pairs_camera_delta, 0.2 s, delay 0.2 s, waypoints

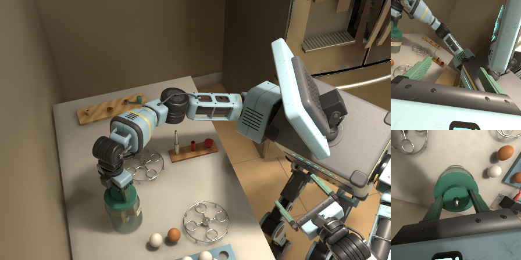R -245 201 1442, 2 68 74, 75 48 -46, 63. L 273 168 1201, -47 -60 65, 81 -59 4, 110. Base. Camera 1372, -1 -67 -74

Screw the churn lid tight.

R: position x=+1 y=+0 z=+0 rotation rx=+0.0 ry=+0.0 rz=+0.1 grip=-17 | L: position x=+0 y=+0 z=+0 | base forward=+0 left=+0 turn_left=+0.0
